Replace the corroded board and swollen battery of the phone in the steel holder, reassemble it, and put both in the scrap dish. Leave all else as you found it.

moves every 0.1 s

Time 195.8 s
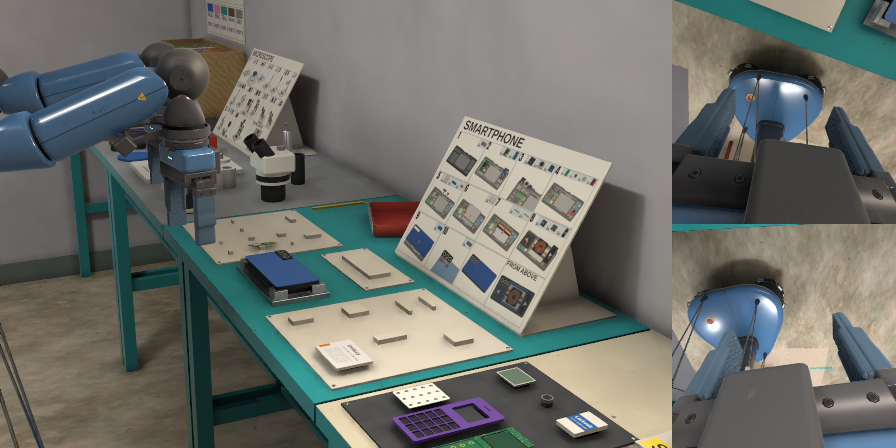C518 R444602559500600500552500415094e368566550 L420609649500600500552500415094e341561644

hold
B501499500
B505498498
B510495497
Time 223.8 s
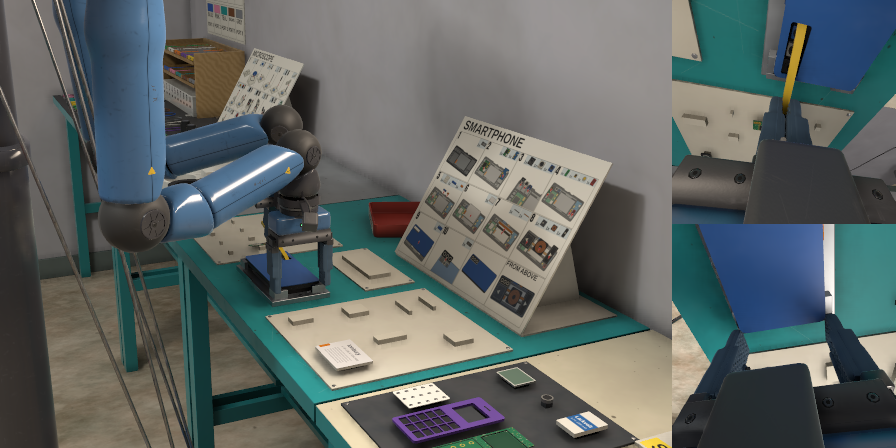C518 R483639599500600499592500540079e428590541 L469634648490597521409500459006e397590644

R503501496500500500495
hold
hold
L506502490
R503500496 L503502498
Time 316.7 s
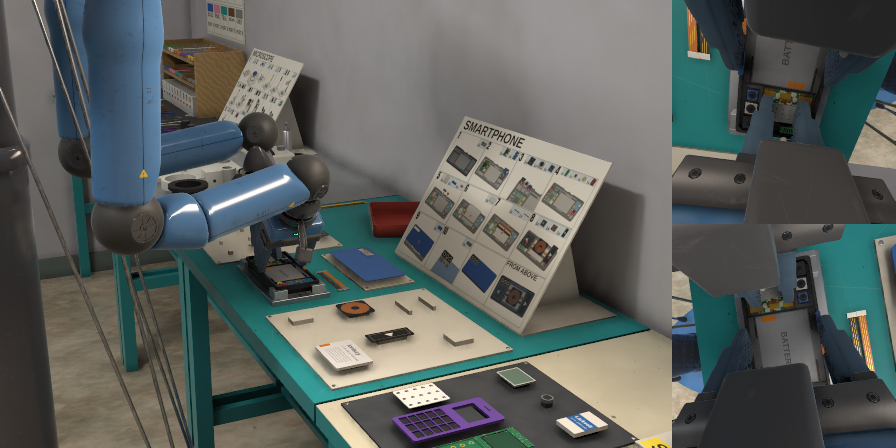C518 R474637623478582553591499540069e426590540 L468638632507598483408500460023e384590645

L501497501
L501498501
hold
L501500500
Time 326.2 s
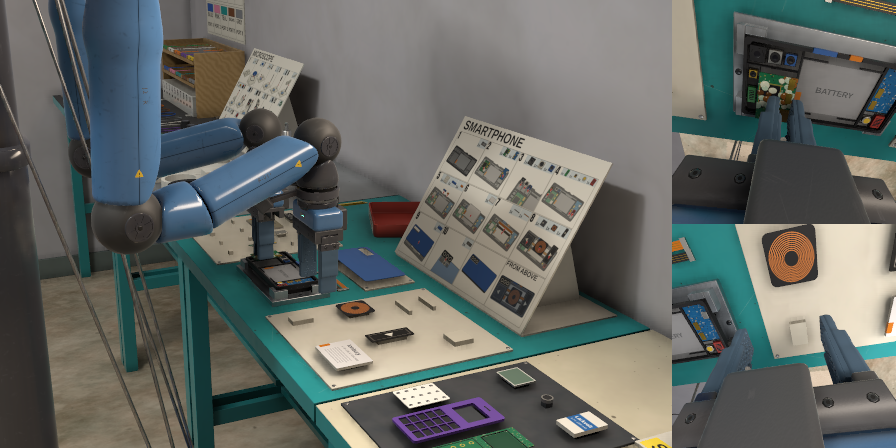C518 R491631583500600500540500408070e426590541 L466636628500600499540499408011e389590645

L498497505
L495494512
L490496525
L485498536
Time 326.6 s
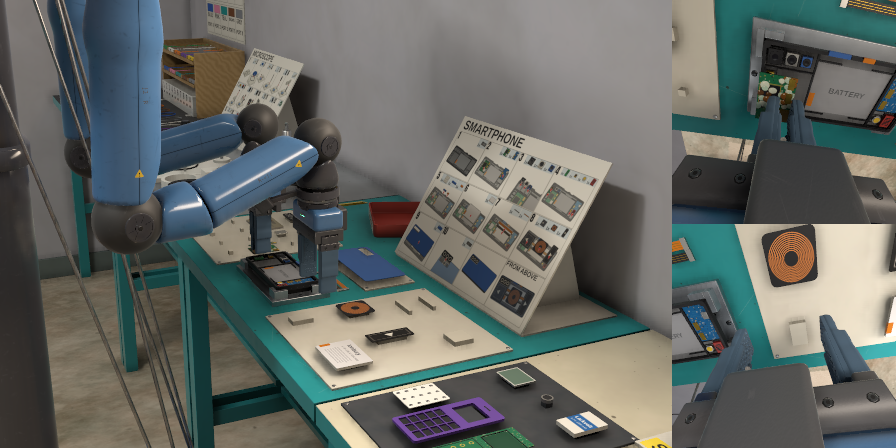C518 R491631583500600500540500408070e426590541 L463634634500600499540499408011e386590645

L483499543
L482500545
L481500546
L481500546
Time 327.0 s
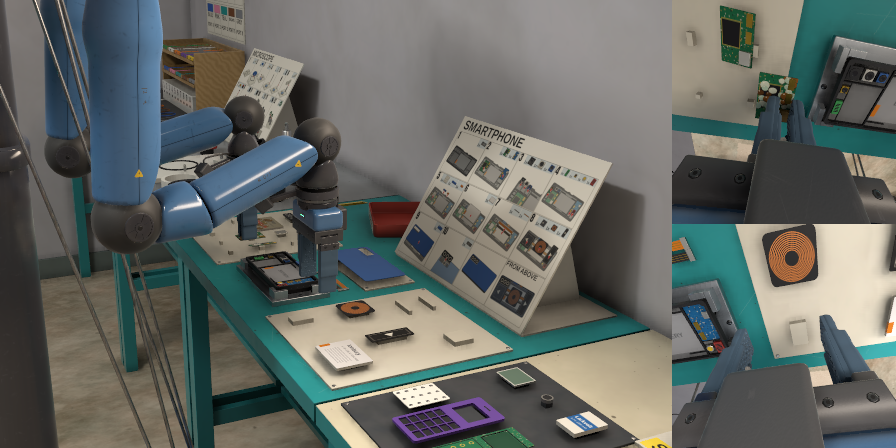C518 R491631583500600500540500408070e426590541 L455634653500600499540499408011e377590643

L481502545
L482505544
L484513541
L486519535
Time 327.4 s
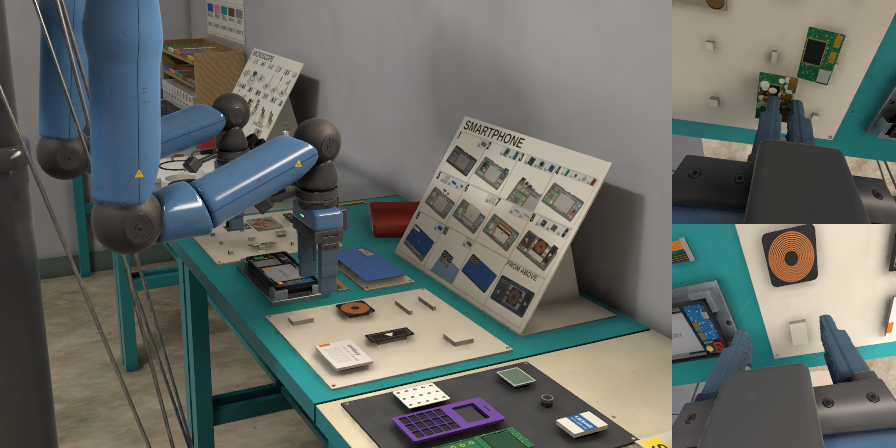C518 R491631583500600500540500408070e425590541 L447637672500600499540499408011e376589638

L491520522
L497516509
L500510503
L500505501
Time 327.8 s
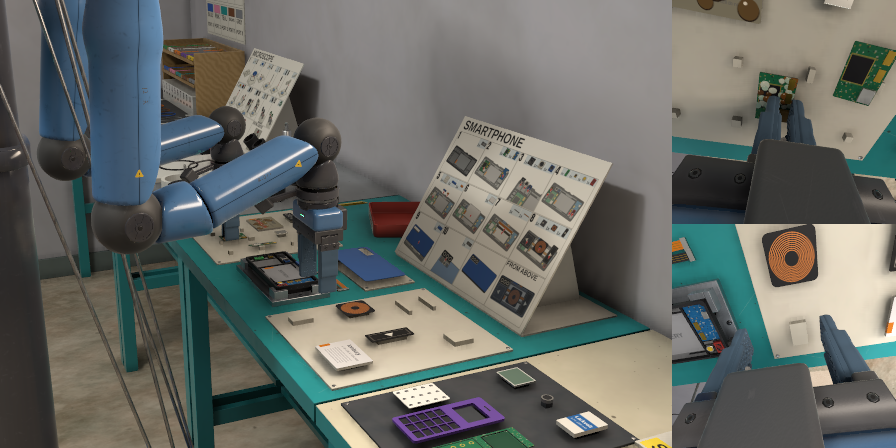C518 R491631583500600500540500408070e426590541 L445644678500600499540499408011e377589637

L500502500500500500500
hold
hold
L500501500500500500508
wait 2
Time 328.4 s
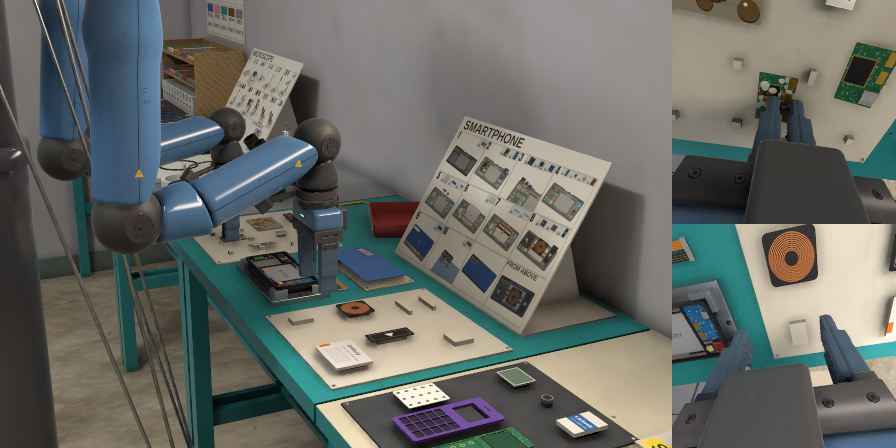C518 R491631583500600500540500408070e426590541 L445644678500600499540499408011e377589637

hold
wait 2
L500499500
L500496500
L500493500
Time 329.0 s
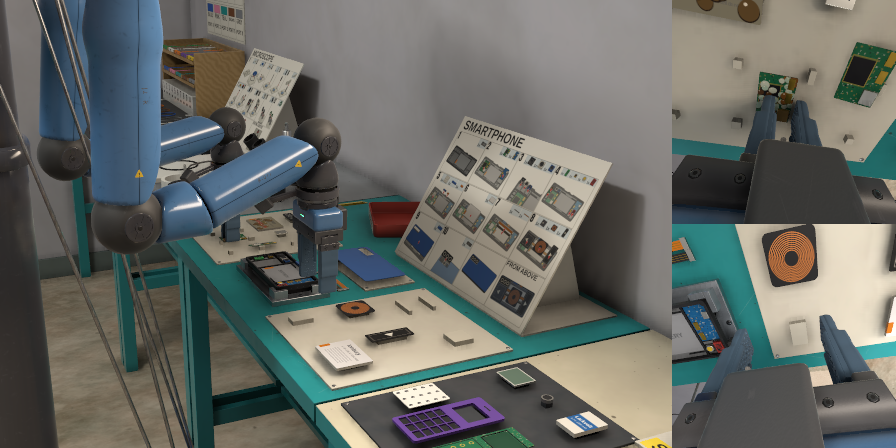C518 R491631583500600500540500408070e426590541 L445644678500600499540499408019e377589637

L500490500
L500491500
hold
hold
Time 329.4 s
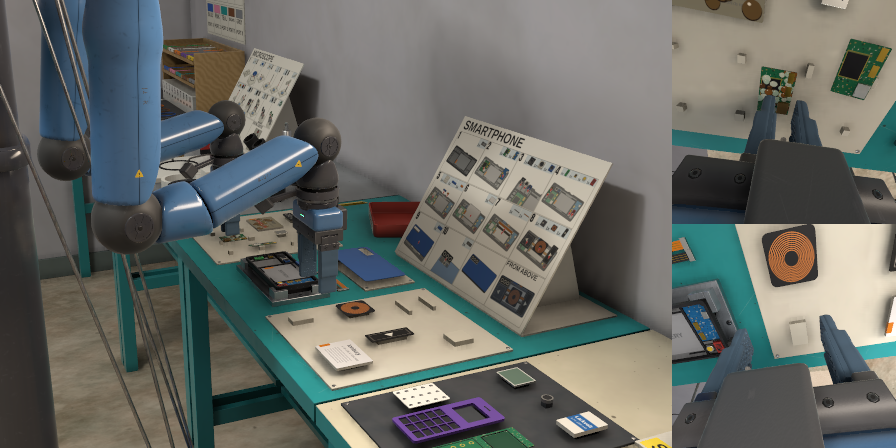C518 R491631583500600500540500408070e426590541 L445641678500600499540499408019e377589637

hold
L501494499499500500500
L504487497498500499500
L515484489494500497500
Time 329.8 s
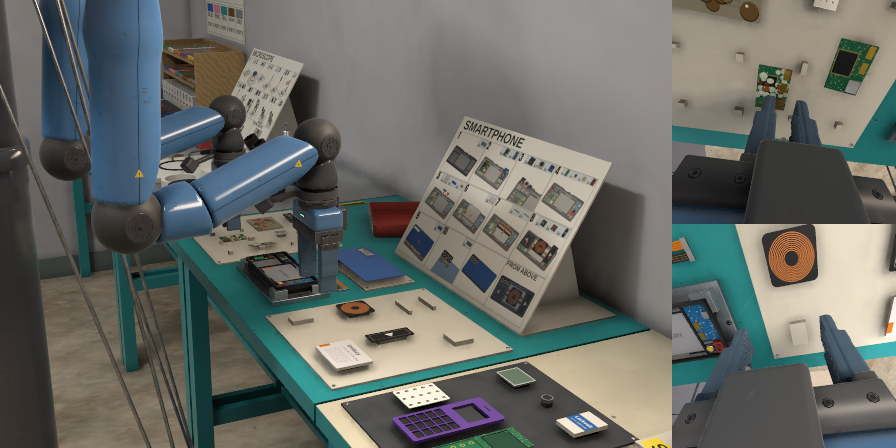C518 R491631583500600500540500408070e426590541 L446638678501600498540498408019e378589637

L525486479490500495500
L531493475489501494500
L532502475489501495500
L522508483492500497500
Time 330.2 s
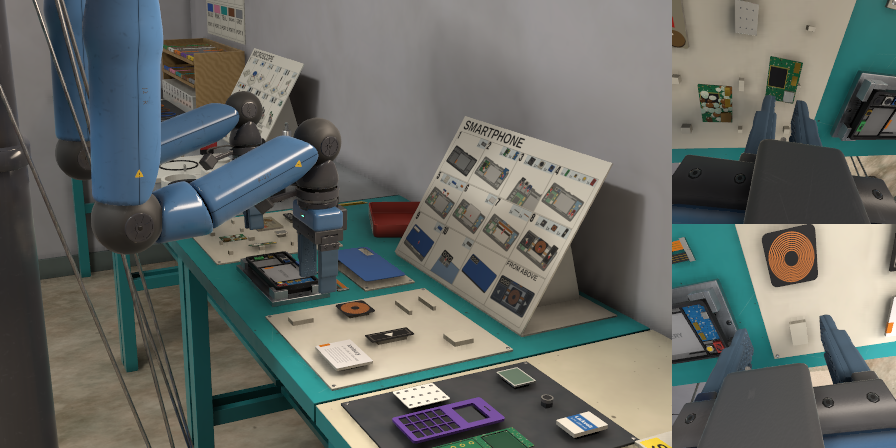C518 R491631583500600500540500408070e426590541 L460635667508598481538479410019e384590642

L510510492496500498500
L503507497
hold
hold
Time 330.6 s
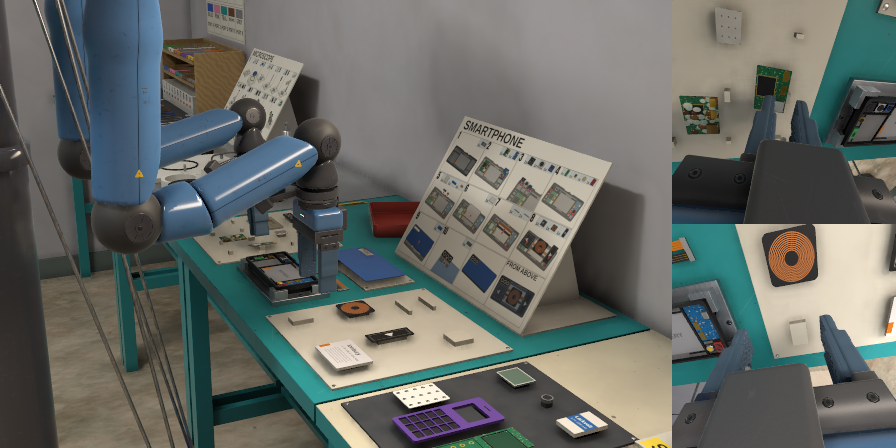C518 R491631583500600500540500408070e426590541 L461638666510597479538477410019e385590642

hold
L500503500500499499500
L500506500
L500509500
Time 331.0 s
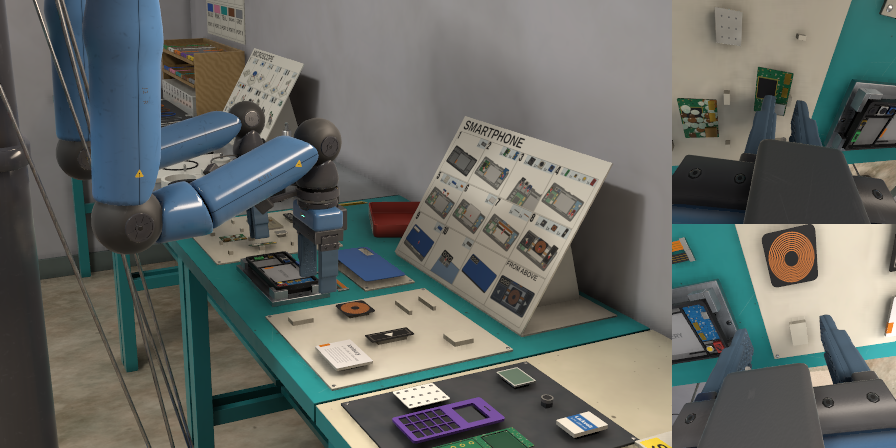C518 R491631583500600500540500408070e426590541 L461639666511597479539477411019e384590642

L500511500501500500500
L500509500
L500505500
hold
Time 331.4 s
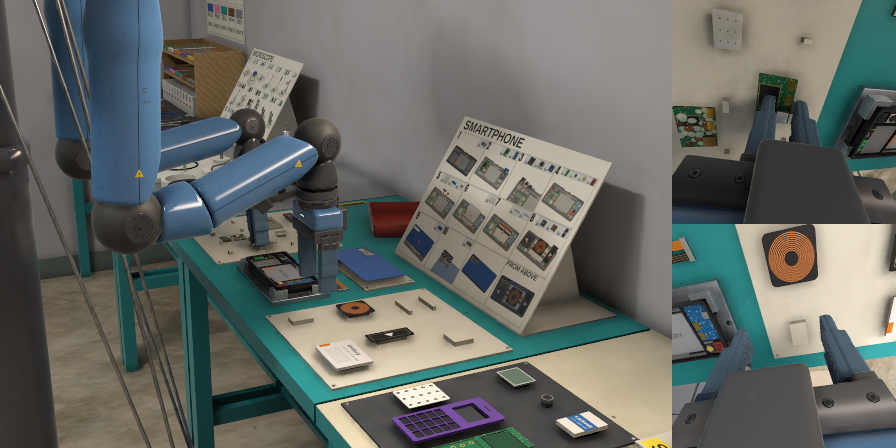C518 R491631583500600500540500408070e426590541 L461643666511597480539478411019e384590642

hold
L500501500500500500497
hold
hold
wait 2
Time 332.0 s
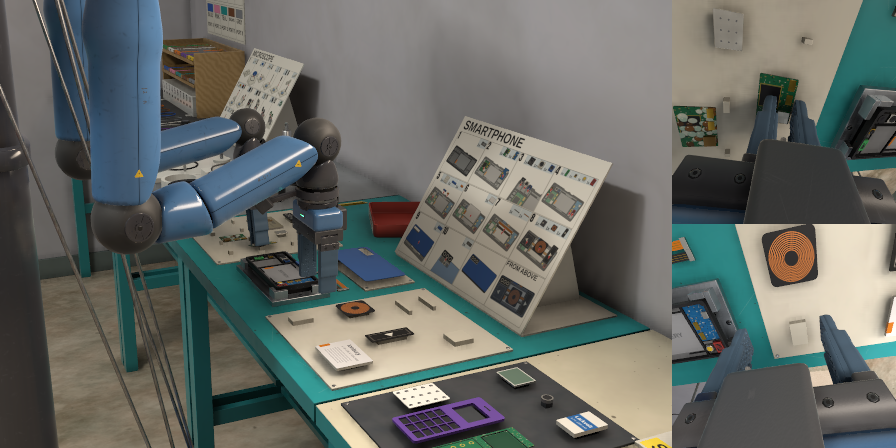C518 R491631583500600500540500408070e426590541 L461643666511597480539478411017e384590642

L500501500500500500497
hold
L500501500500500500497
hold
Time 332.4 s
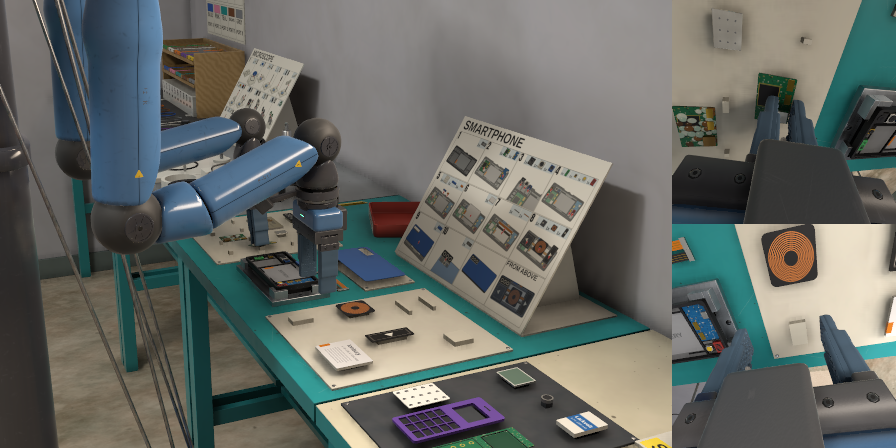C518 R491631583500600500540500408070e426590541 L461643666510597480539478411012e384590642

L500501500500500500497
hold
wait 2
L500499500
L500495499
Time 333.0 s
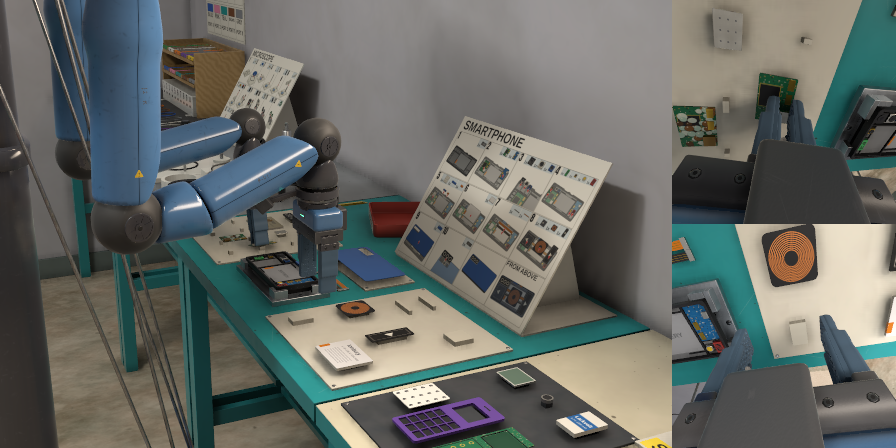C518 R491631583500600500540500408070e426590541 L461643666510597480539478411011e384590642

L500489497
L501484487502500500500
L504481470505500501500
L506483455506500502500
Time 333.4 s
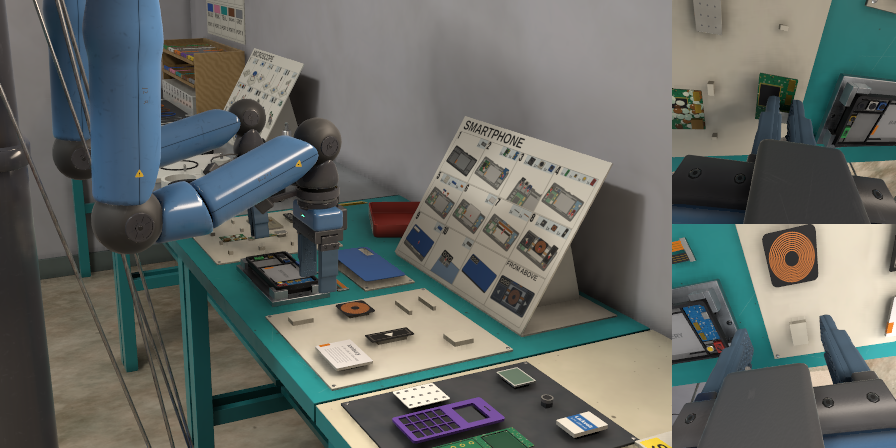C518 R491631583500600500540500408070e426590541 L462636659510598484539481410011e382590642

L507490448506500501500
L507497446506500501500
L507500447506499502500
L506503457504499501500
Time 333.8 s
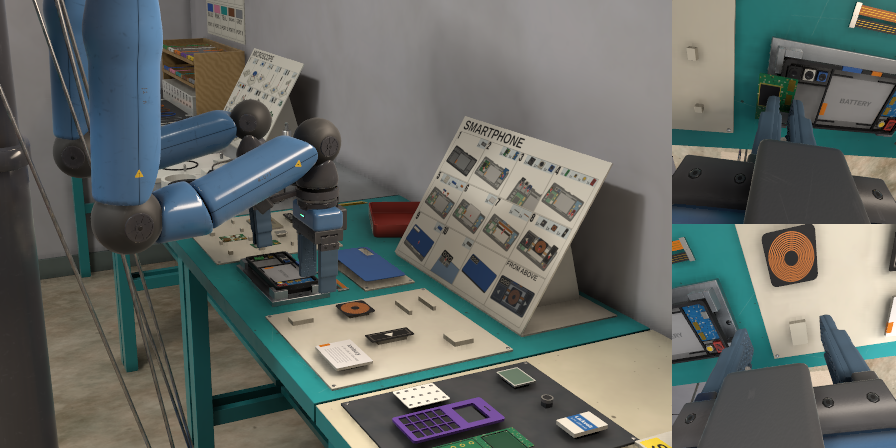C518 R491631583500600500540500408070e426590541 L465634639508599493539490409011e383590645

L504506472502500500500
L502506486
L501503495
hold
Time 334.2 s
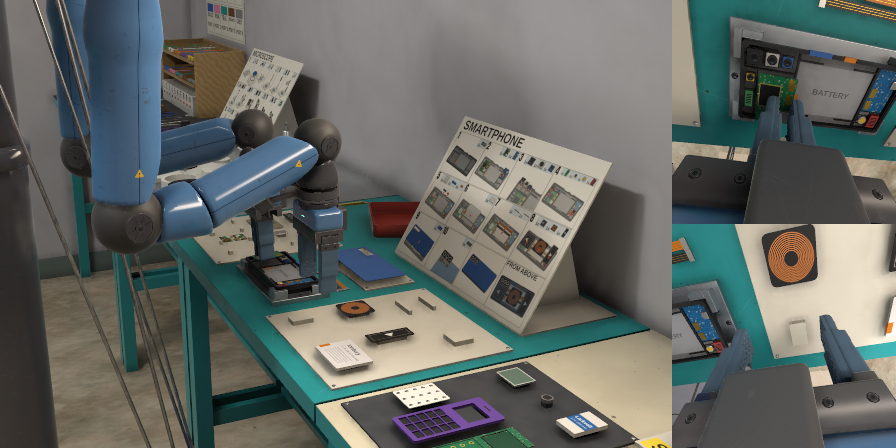C518 R491631583500600500540500408070e426590541 L466636628507600496540494409011e385590646

hold
L500503500500500501500
L500506500
L500505500
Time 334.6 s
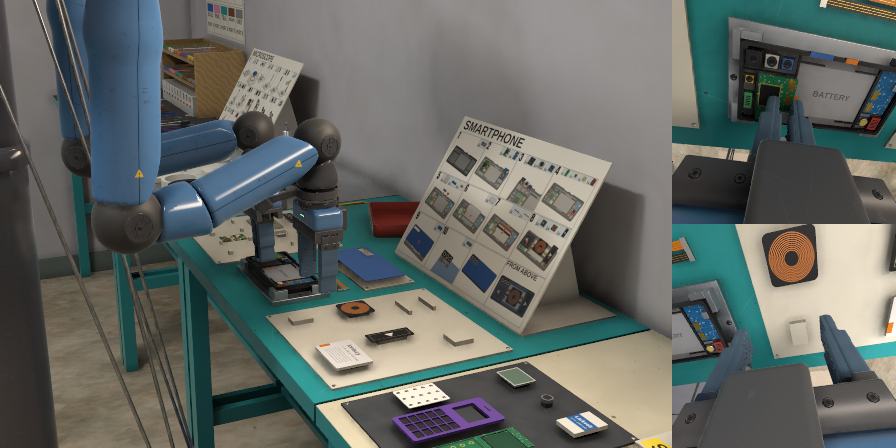C518 R491631583500600500540500408070e426590541 L467637628507600496540494409011e385590646

L499503500
L498502500
L497501499
L498501499499500501500
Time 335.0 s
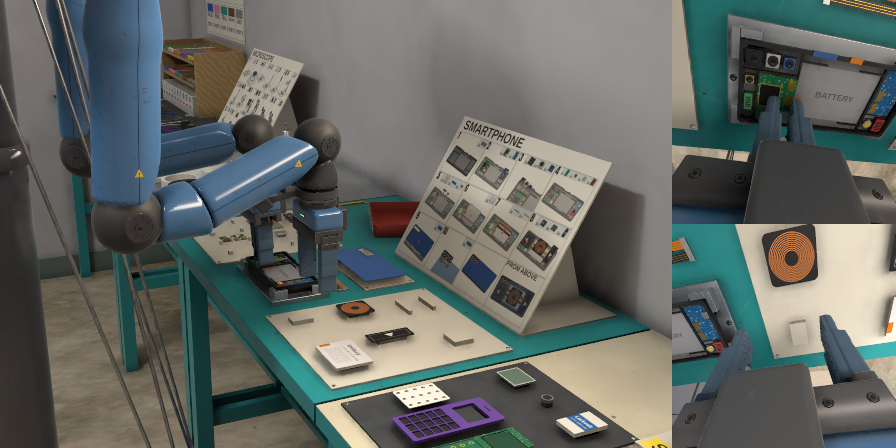C518 R491631583500600500540500408070e426590541 L466638628507600496540494409011e384590646

L499502500498500503500
L499502502498500503500
L498501503499500502500
L499501502501500502500
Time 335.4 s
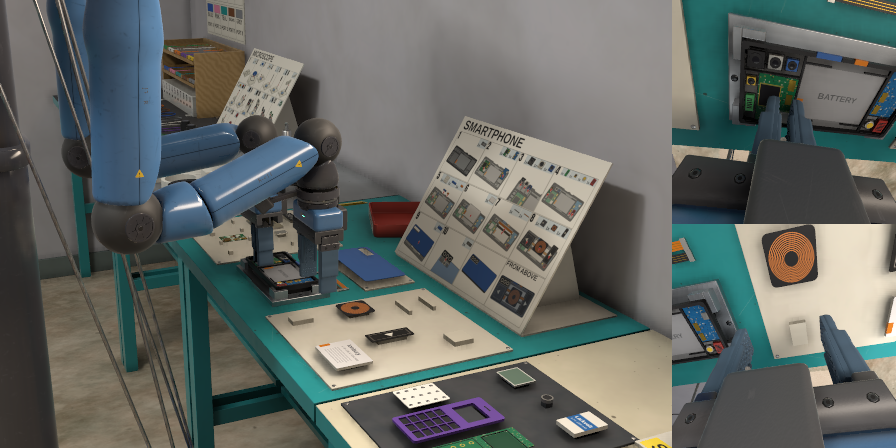C518 R491631583500600500540500408070e426590541 L466639629503600494540493409011e385590645

L500501501503500502500
L500501500503500502500
L501500500502500501500
hold
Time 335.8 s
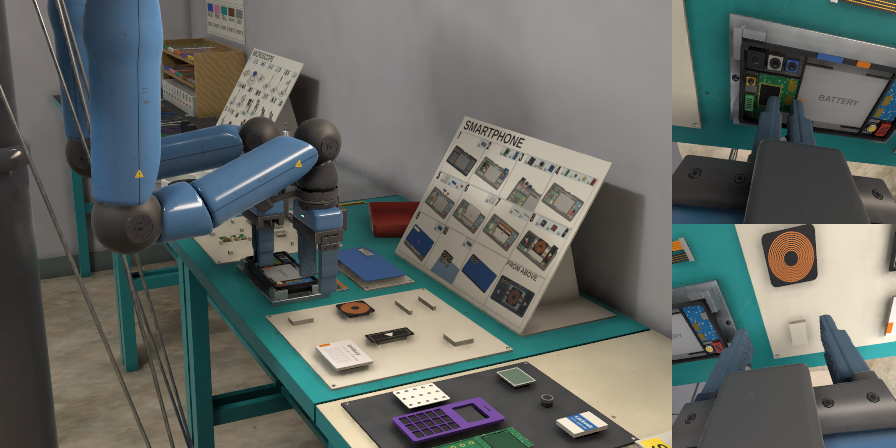C518 R491631583500600500540500408070e426590541 L466639629501600497540497408011e387590645

L500500500501500500500
L500500499
hold
hold
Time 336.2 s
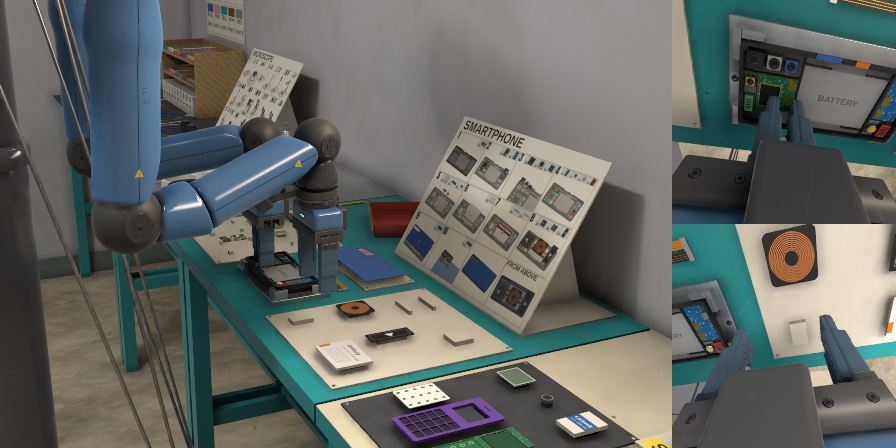C518 R491631583500600500540500408070e426590541 L466640628501600498540498408011e388590645

hold
L500500500500500500506
hold
hold
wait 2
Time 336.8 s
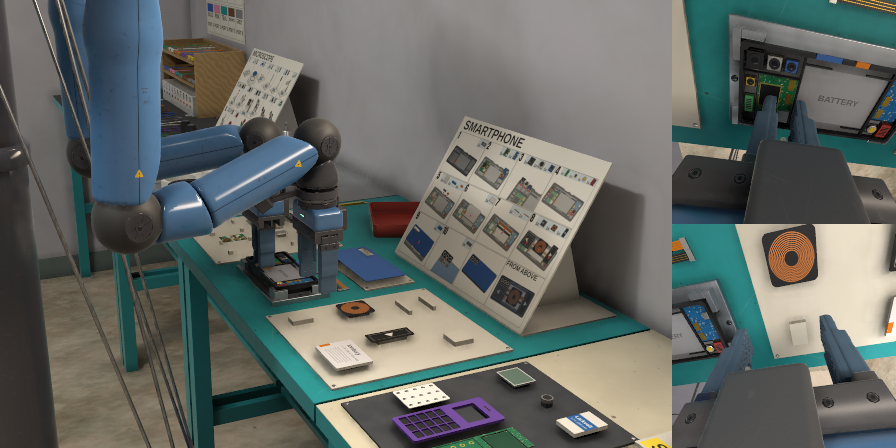C518 R491631583500600500540500408070e426590541 L466640628501600498540498408017e388590645

hold
L500499500
L500497500
L500493500
L500490500
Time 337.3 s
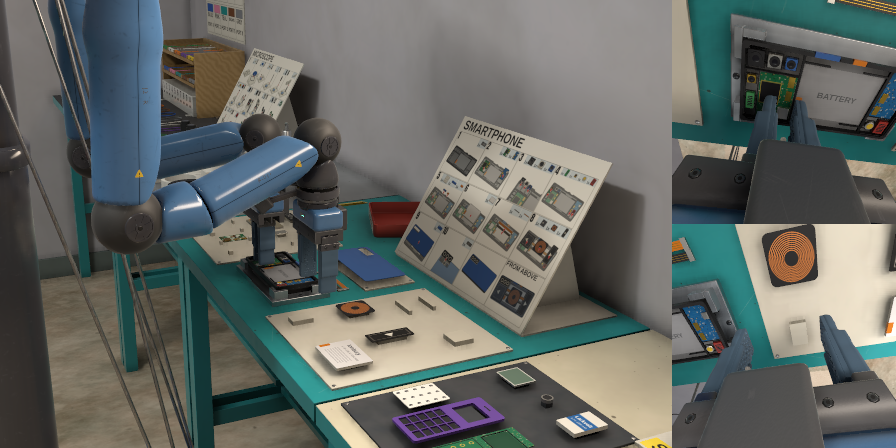C518 R491631583500600500540500408070e426590541 L466637628500600498540498408017e388590645

L500491500
hold
hold
hold
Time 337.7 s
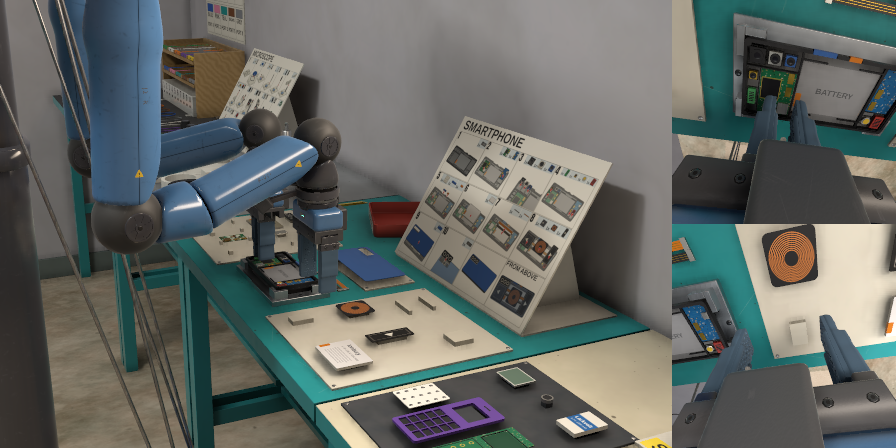C518 R491631583500600500540500408070e426590541 L466636628501600498540498408017e388590645

R502501492500500500518 L501496507500500500510
R504503482 L502493516
R507505467 L503495532
R510506454 L504498546
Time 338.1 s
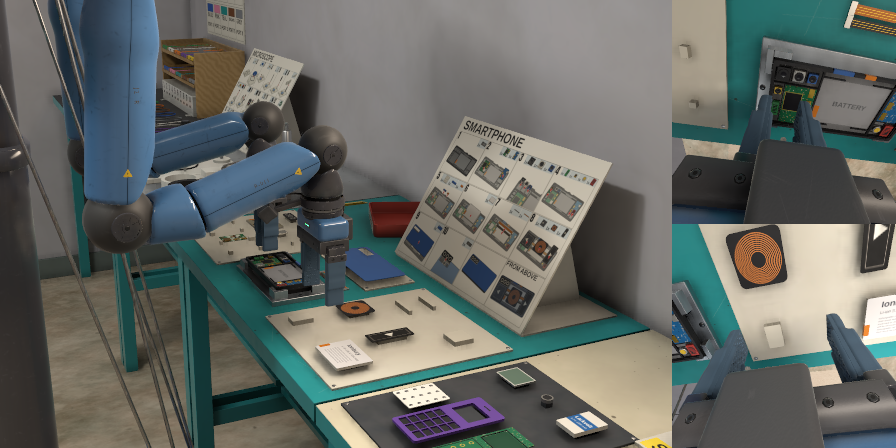C518 R493632575499600500540500408083e423590541 L467634636501600498540498408026e388590645

R512505447 L505499555
R512504444 L506500559
R512504445 L507500559502500501500
R511504449 L507500559
